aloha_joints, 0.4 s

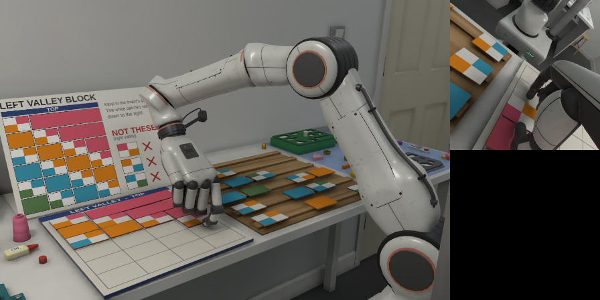R joints -14 29 81 -37 126 148, 537 127 20, 8 1 -100, -100 0 -8, 35, tips 22 29 158, 22 108 162, 9 63 93, -14 59 83, -31 58 75. Torso joints 316. Base. Camera -243 666 479, 75 -60 -30, -62 -78 2
[-0.244, 0.507, 1.415, -0.644, 2.202, 2.590, 0.26, 0.022, 0.029, 0.158, 0.022, 0.108, 0.162, 0.009, 0.063, 0.093, -0.014, 0.059, 0.083, -0.031, 0.058, 0.075, 0.316, 0.000, 0.000, 0.000]

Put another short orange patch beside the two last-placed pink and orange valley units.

[-0.165, 0.416, 1.491, -0.715, 2.254, 2.499, 0.24, 0.021, 0.029, 0.161, 0.021, 0.105, 0.163, 0.009, 0.062, 0.104, -0.014, 0.059, 0.090, -0.029, 0.054, 0.082, 0.316, 0.000, 0.000, 0.000]
